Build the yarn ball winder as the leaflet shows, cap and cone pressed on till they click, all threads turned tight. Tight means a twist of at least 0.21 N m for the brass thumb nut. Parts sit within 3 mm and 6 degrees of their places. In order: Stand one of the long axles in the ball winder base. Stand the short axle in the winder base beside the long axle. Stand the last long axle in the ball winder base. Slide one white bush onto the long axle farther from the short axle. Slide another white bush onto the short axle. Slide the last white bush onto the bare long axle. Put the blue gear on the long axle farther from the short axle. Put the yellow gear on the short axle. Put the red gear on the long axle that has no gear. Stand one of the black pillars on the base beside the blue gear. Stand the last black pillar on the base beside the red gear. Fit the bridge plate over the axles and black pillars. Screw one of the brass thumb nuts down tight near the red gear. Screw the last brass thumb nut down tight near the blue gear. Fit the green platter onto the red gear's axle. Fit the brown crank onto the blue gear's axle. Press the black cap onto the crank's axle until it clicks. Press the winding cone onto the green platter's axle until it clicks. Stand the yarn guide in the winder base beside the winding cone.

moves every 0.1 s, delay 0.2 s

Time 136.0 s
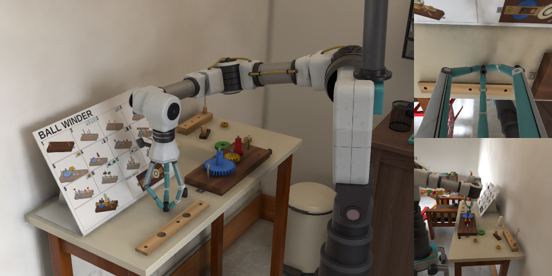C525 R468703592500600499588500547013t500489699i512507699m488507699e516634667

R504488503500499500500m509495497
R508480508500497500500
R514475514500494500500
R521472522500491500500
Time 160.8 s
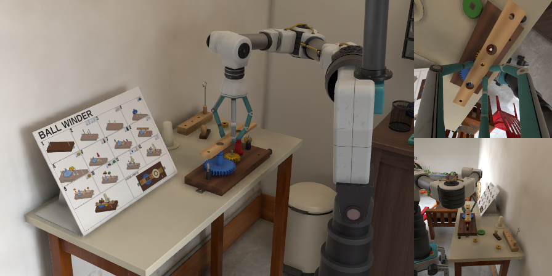C525 R518680652499600501583501445036t500467699i514515697m486515697e579619715

R500511498
R501511499
R501510499
R501506499
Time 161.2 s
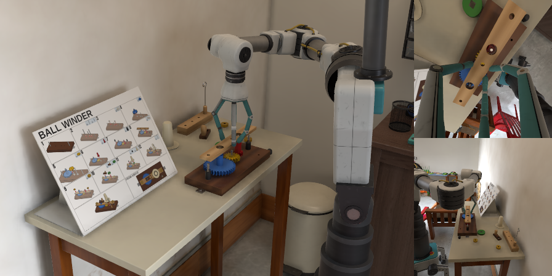C525 R517683652498600501583502445036t500467699i514515697m486515697e579620715

hold
hold
hold
hold
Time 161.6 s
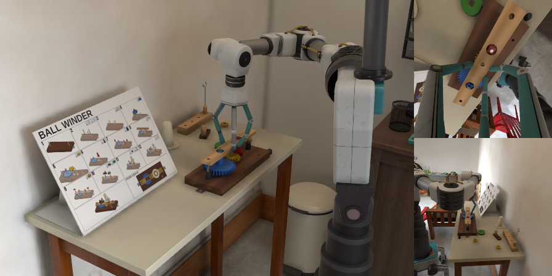C525 R518686652498600501583502445036t500467699i514515697m486515697e579620715

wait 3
R500500498
R500501498501501501500
R500502498
R501503498
R501504499
R501504499
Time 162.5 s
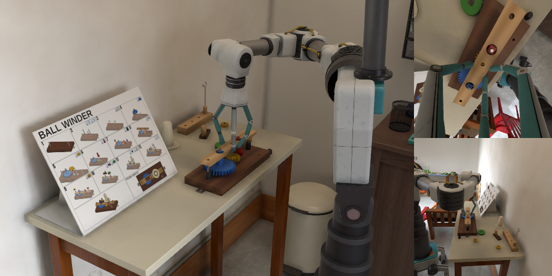C525 R517686652498600502583503444036t500467699i514515697m486515697e579621715

hold
hold
hold
R501503499
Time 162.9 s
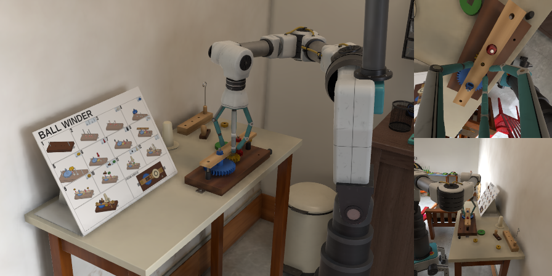C525 R517688652498600502583503444036t500467699i514515697m486515697e579621715

R501507499500499499500
R501511499
R500512498
R500510498
R501508498t500515497i493491497m506491497
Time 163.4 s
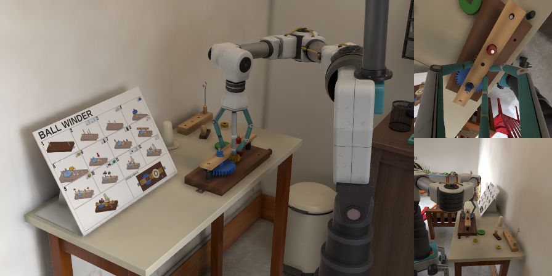C525 R518690652499600501583502445036t500467699i514515697m486515697e579622715

R501504499t500505499i498497499m502497499
Rt500499500i501500500m499500500
Rt500499500i502500500m499500500
Rt500499500i502500500m498501500
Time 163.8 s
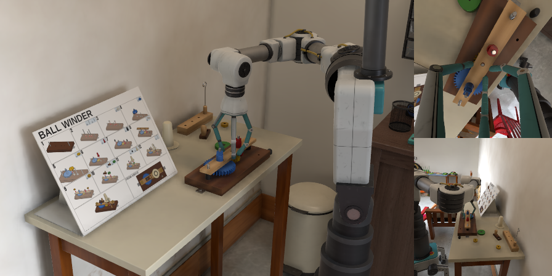C525 R518693652499600501583502445038t500467699i515516697m486516697e579623715

Rt500498500i502501500m498501500
Rt500495500i508503501m492503501
Rt500490500i517506502m483505502
Rt500493500i516504502m484504502
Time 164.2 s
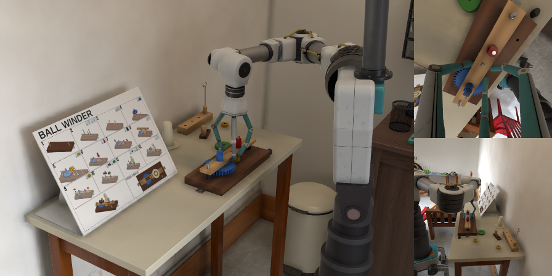C525 R518693652499600502583502445043t500464699i517517697m483517697e580623715

Rt500498500m489502501
Rt500503500i504500500
hold
hold
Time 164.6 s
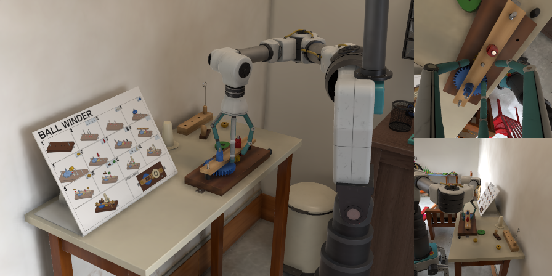C525 R518693652499600502583502445070t500456699i534521699m466521699e580623715

Rm499500500
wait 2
R500490499
R501479499t500503500i498498500m502498500
R501465501t500508500i493495500m507496500
R503457505500497500500t500512500i490494500m510494500e508483503
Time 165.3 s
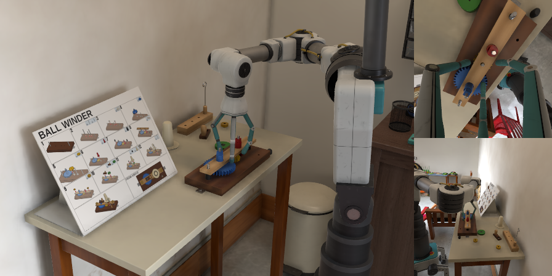C525 R517692652498600502583502445069t500459699i535521699m464521699e579622715

R507455518500486500500t500501500i499499500m501499500
R512460532500473499500t500506499i493496499m507496499
R517477546500459499500t500503500i498499500m502499500
R519495554500450499500t500504500i496498500m504498500
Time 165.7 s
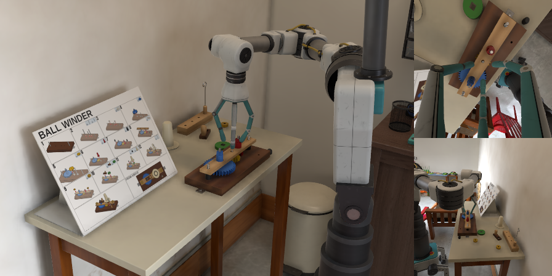C525 R518679655498600501587502452054t500467699i529517699m471517699e584617716

R519510556501445499500t500503499i496497499m504497499
R518517554501443499500t500510498i487492497m513492497
R517519552501442499500t500501500i499499500m501500500
R517521552501442499500i504503502m496503502
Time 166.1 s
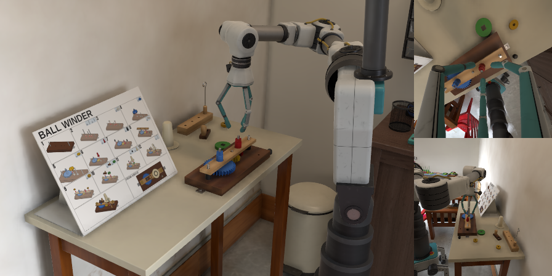C525 R524677673499600500600501504039t500474698i522513698m478513698e603614717

R518523552500443499500i507504502
R518526552500445500500t500498501
R517528547500452500500
R514530541501461500500
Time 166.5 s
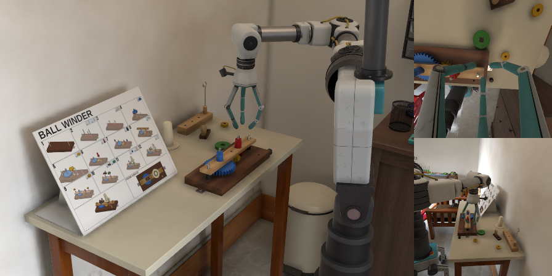C525 R530685690500600500577500564041t500473699i523513699m477514700e616611715

R511530529501474500500
R507528519501484500500
R504522510
R502515504
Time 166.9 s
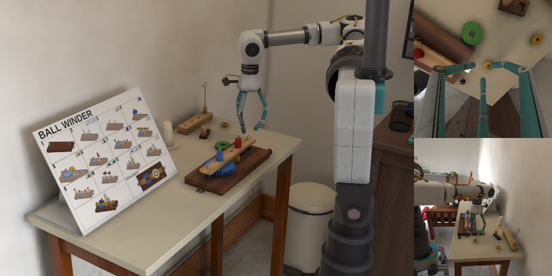C525 R534695704500600500544500590042t500472700i524513699m477514700e622610714

R501508501
hold
hold
hold
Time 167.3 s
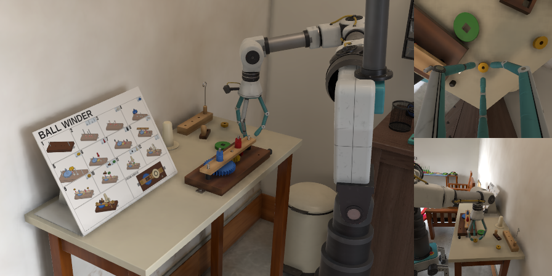C525 R535701706500600500540500592042t500472700i524513699m477514700e622610714

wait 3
R500502498
R499505498
R499509497
R500510498t500503500i498499500m503498500
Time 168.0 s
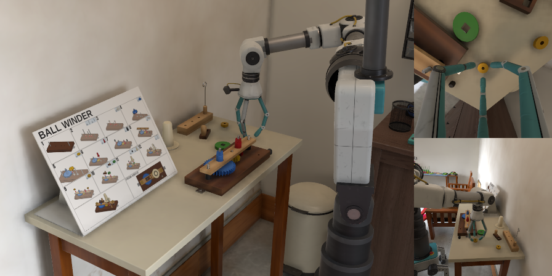C525 R534702706500600500540500592042t500472700i524513699m477514700e621610714

R501510498t500505500i496498500m504497500
R501507499t500505500i496498500m504497500
Rt500505500i496498500m505497500
Rt500505500i496498500m505498500
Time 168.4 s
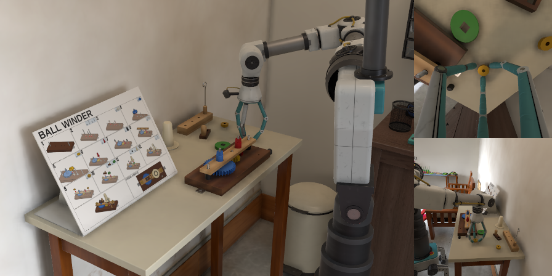C525 R534705706500600500540500592033t500477700i520512699m480511700e620611714

R500499498t500505500i496498500m505498500
Rt500501500i501500500m500500499
Rt500505498i493496498m507496497
Rt500510496i486492495m514492495
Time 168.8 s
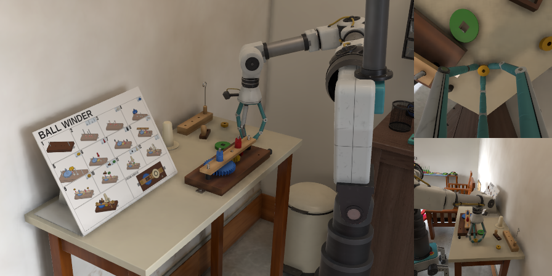C525 R534706705500600500540500592027t500481700i519511700m483510700e620611714

Rt500512496i484491494m516491495
Rt500510497
R500493498i484491494
R500484498t500510497m516492494
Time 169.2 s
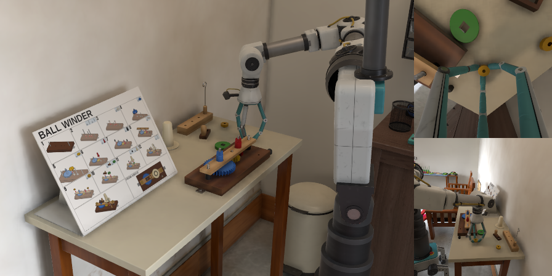C525 R534706705500600500540500592024t500483699i518510699m484509699e620611714

R500473494500492500500i483491494
R500465490500477500500
R500463484500461500500t500511497m517492494
R500466481500450500500t500512496i481490493m519492493
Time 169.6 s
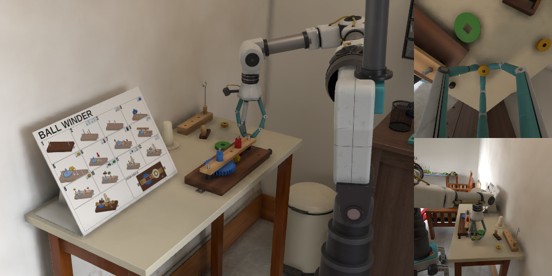C525 R534699704500600500532500595024t500483699i518510699m484508699e621610714

R500471478500444500500
R500476477500442500500i482491494
R499480475500442500500t500508498
R499482474500442499500i480492493m521494493
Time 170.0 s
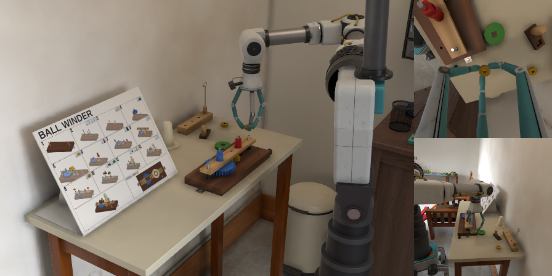C525 R534689698500600500473500596023t500486698i519509699m483507699e621609714

R499484471500442499500
R499485468500441499500
R498490467499447500500i479493493m521495493
R499495467499457500500
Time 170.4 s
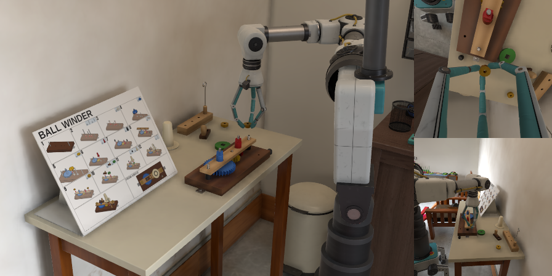C525 R533684689500600500420500559023t500486698i519510699m484508699e618610715

R499502473499470500500t500507498i479494493m521496494
R500506482
R500507490
hold
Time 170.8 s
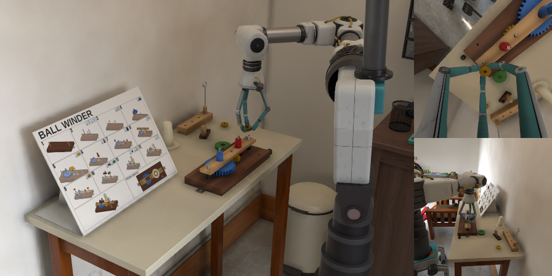C525 R533684680500600500403500522023t500487698i519511699m484509699e614612716

R500501498500500500500
Rt500505499i478493493m522496493
hold
hold
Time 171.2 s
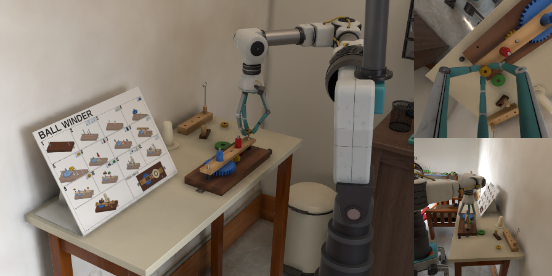C525 R533685679500600499402500521023t500487698i519511700m484509699e614612716

Rt500504499
hold
Ri477494493
Ri477494492
Rt500504499
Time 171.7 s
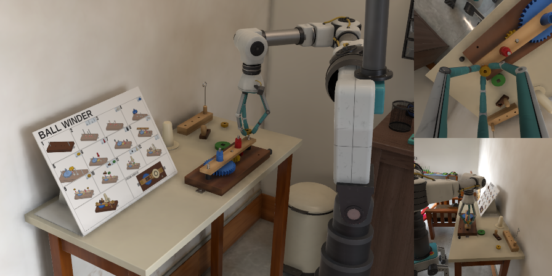C525 R533685679500600499402500521023t500486698i519511700m484509699e614612716

Ri477494492
R501499498t500503499
hold
R502499498
R503498498
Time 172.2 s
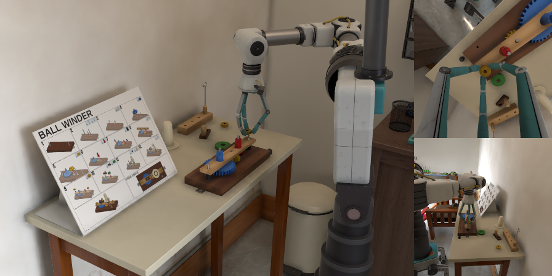C525 R533686679500600499402500521023t500486698i519511699m484509699e614612716

R504498498
R504498498
hold
hold
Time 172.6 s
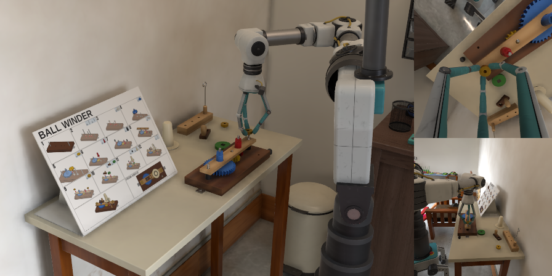C525 R534685679500600499402500521023t500486698i519511699m484509699e615612716

hold
hold
hold
R501498499
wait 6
R501500498
hold
R500502498
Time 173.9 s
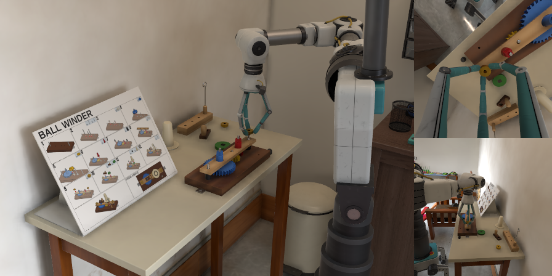C525 R534685679500600499402500521023t500486698i519511699m484509699e615612716

R500503499
R500504499
R501504499
hold
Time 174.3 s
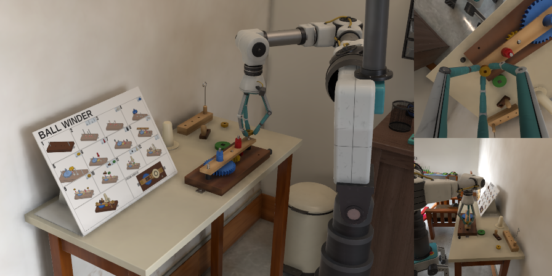C525 R534687679500600499402500521023t500486698i519511699m484509699e615612716

hold
Ri477495492
hold
hold
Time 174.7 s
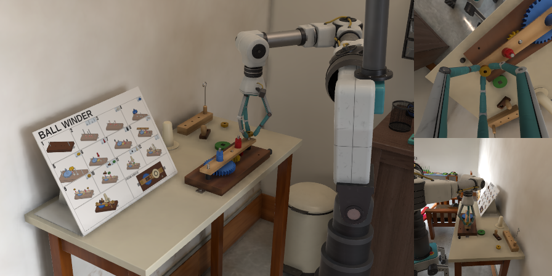C525 R534688679500600499402500521023t500486698i519511699m484509699e615612716

R500501499i477494492
R500503499m522496492
R500505499
R500504498
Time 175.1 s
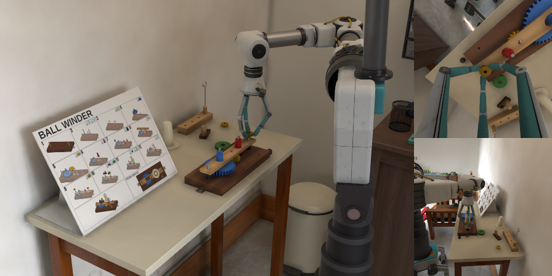C525 R534688679500600499402500521023t500486698i519512699m484509699e615612716

hold
hold
R500500498501523500500t501506498i469490488m527493490
R500500497501547500500t501509497i465488486m531491488
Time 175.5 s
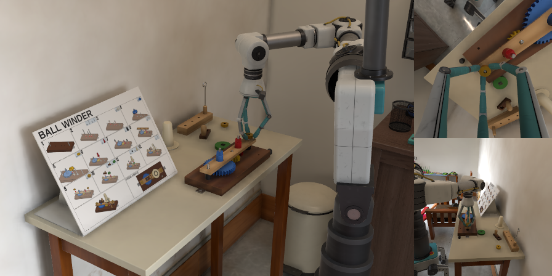C525 R534689679500600499402500521023t500486698i519511699m484509699e615612716

R500499496500566500500t501510497i467490488m532491488
R500499496500572500500i468491488m531492488
R499499496500574500500
R499500496500575500500
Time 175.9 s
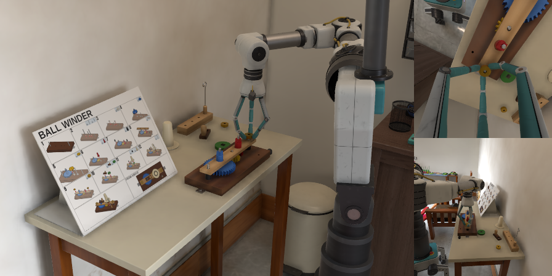C525 R534689678500600500432500573023t500486698i519511699m485509699e614613716

R498499497500575500500t501508497m531492488
R498499498500575500500
R498499498500575500500m531493488
R498499498500575500500i467491487
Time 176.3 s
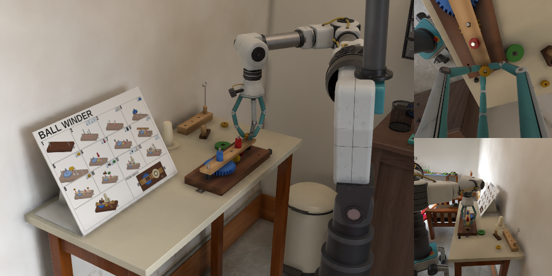C525 R533689678500600500510500600023t500487698i519511699m485509699e613613716

R498499499500575500500
R498499499500575500500t501507498i467492487
R498499500500574500500t501507498i466492487
R499499500500574500500t501507498
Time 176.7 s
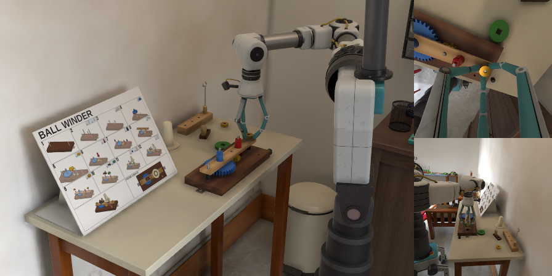C525 R532689678500600500581500558023t500487698i519511699m485510699e612614716

R499499501500574500500t501507498
R500499501500575500500t501507498
R500499501500575500500t501507498
R501499501500575500500t501507498
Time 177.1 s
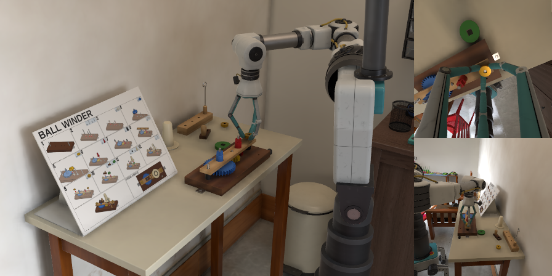C525 R531689679500600500598500478023t500486698i519511699m485510699e612614716

R501499501500575500500t501507498
R502499501500575500500t501507498
R502499500500575500500t501507498
R503499500500575500500t501507498
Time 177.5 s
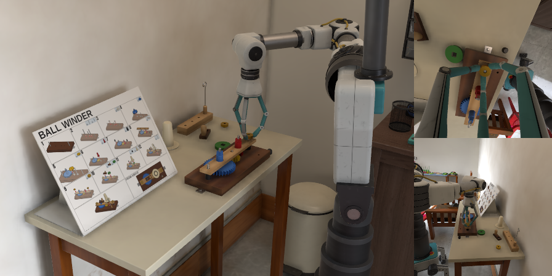C525 R532689680500600500548500412023t500486698i519511699m485510699e613614716

R503499499500575500500t501507498
R503499499500575500500t501505498i476492491m522493492
R503499498500574500500t500502500i491498498m508498498
R503499498500571500500t500499500i500501500m500501500
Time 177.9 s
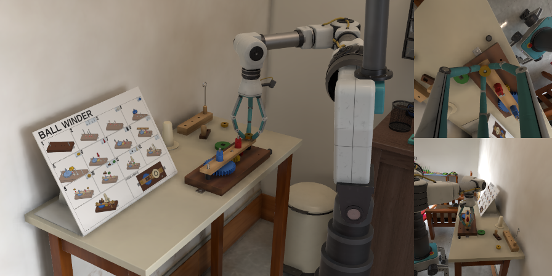C525 R533690680500600500465500406023t500486698i519510699m485509699e614613716

R502499498500551500500t500499500i500502500m499501500
Rt500499500i501502500m499501500
R501499498500510500500t500498500i501502500m498501500
Rt500494500i503503500m496502500
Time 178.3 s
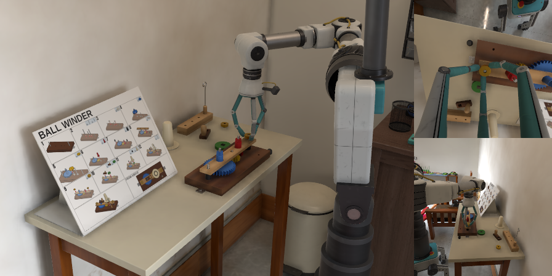C525 R533690680500600500416500445028t500484699i522511699m483511699e614613716

Rt500492500
Ri501501500
R500498498500488500500i498499500m499500500
R498498496500466500500i497499500
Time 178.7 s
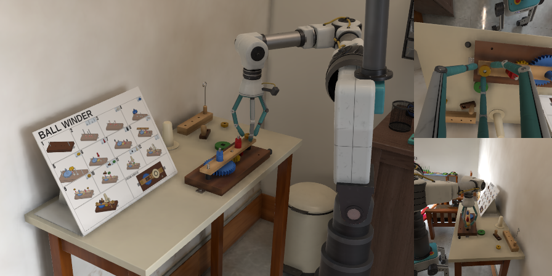C525 R533690680500600500415500447038t500476699i524514699m479513699e614612716

R498499495500445500500t500500501
R498499495500432500500
R500499497500428500500
R500498498500427500500
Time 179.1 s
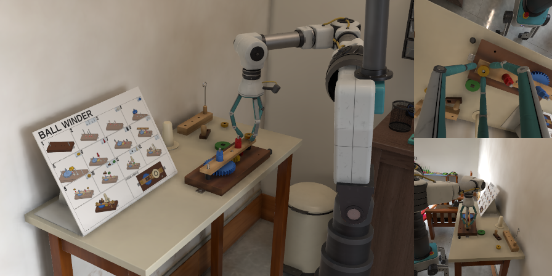C525 R533690679500600499450500413037t500475700i522513699m479513699e613613716

R501499499500427500500
R500499499500426501500
R501499499500426501500
R501498498500426501500
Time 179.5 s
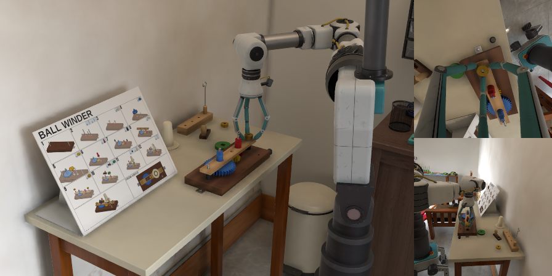C525 R533690679500600499531499405037t500475700i522513699m479513699e613614716

R501498498501427500500
R500498498501427500500
R500499499500427500500
R500499499500426500500
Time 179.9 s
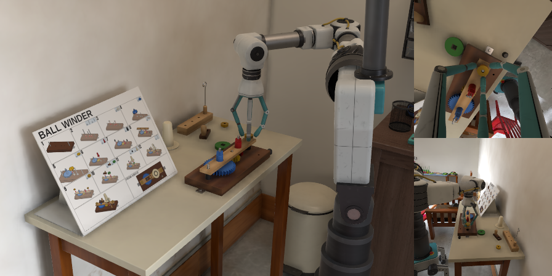C525 R533689679500600500591500459037t500475700i522513699m479513699e613614716

R501499499500426500500
R501499499500426500500
R501499498500427500500
R500498498500427500500
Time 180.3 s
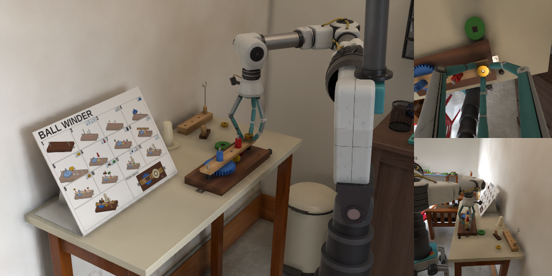C525 R533689679500600500591500541037t500475700i522513699m479513699e613614716

R500498498500427500500
R500498499500426500500
R501499499500426500500
R501499499500426500500
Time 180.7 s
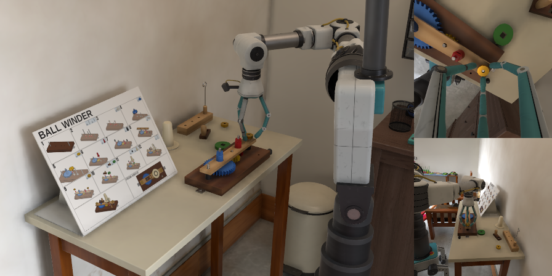C525 R533689679500600500532500595037t500475700i522513699m479513699e613614716

R501499499500427500500
R500499499500427500500
R500499498500427500500
R500499498500426500500
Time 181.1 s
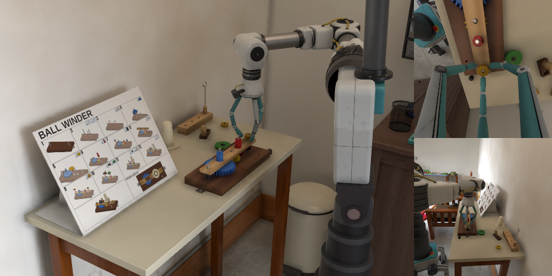C525 R533689679500600500451500587037t500475700i522513699m479513699e613614716

R500498498500426500500t500506500i496497500m504498500
R501498499500426500500
R501498499500439500500t500506500i496498500m504498500
R501499499500462500500t500501499i496498500m504497500
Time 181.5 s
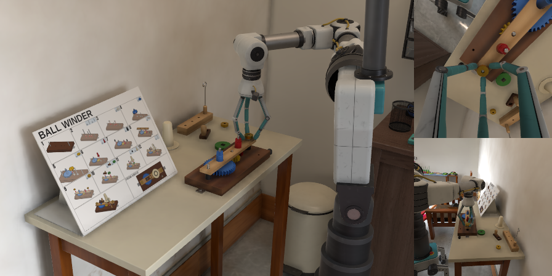C525 R533689679500600500402500521029t500479700i518510699m482511699e613614716

R500499499500482500500i496498500
Rt500506499i496497499m504498499
Rt500514496i487491495m514494495
Rt500521493i478486490m523489490
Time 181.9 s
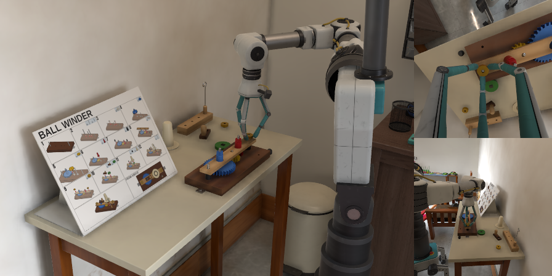C525 R533689679500600500401500488026t500480699i516510700m483509700e613613716

R500499498500504500500t500518494i480487492m521490492
R500499498500524500500t500515495i483488493m517491493
R500498498500546500500t500516495i482488492m518490493
R500498498500563500500t500517495i480488492m519489493
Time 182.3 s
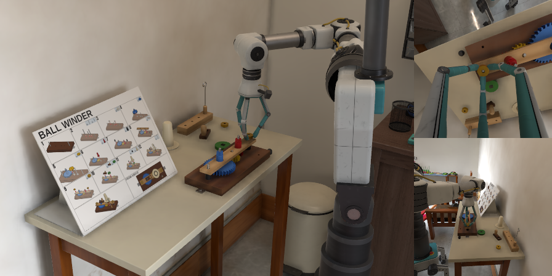C525 R533689679500600500400500494024t500482699i516509699m484510699e613613716

R500499498500570500500t500519493i477487490m521487491
R500499498500573500500t500515496i482490493m516490494
R500498498500574500500
R500498498500574500500m516489494
